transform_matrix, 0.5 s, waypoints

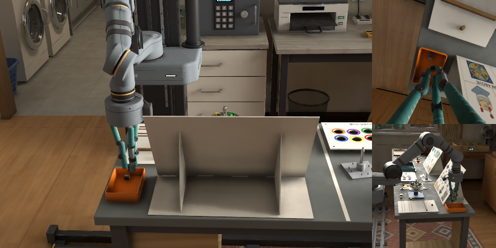R 631 45 873, 0 0 -100, -87 50 1, 17. Base. Camera 1819 334 1593, -89 -10 -45, -9 100 -4
matrix: -0.500 -0.866 -0.005 0.631 -0.866 0.500 0.002 0.045 0.000 0.005 -1.000 0.873; gripper: 0.017
base: 0.000 0.000 0.000

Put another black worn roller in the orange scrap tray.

matrix: -0.498 -0.867 0.004 0.632 -0.867 0.498 0.002 0.044 -0.003 -0.002 -1.000 0.866; gripper: 0.013
